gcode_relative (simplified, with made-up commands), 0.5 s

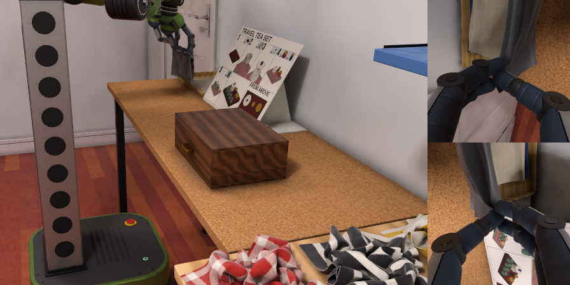R 377 100 957, 55 7 -84, 84 -1 55, 0, tips 0 -5 146, 12 5 147, -12 5 147. L 375 273 959, 54 -6 -84, -84 -3 -54, 0, tips 0 3 140, 12 -2 147, -12 -10 142. Base. Camera -164 -1586 1263, 34 87 -35, 94 -35 3

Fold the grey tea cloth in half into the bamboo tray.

T1 G91 G1 X28.8 Y18.7 Z-0.3
T2 G91 G1 X33.7 Y19.0 Z-1.0
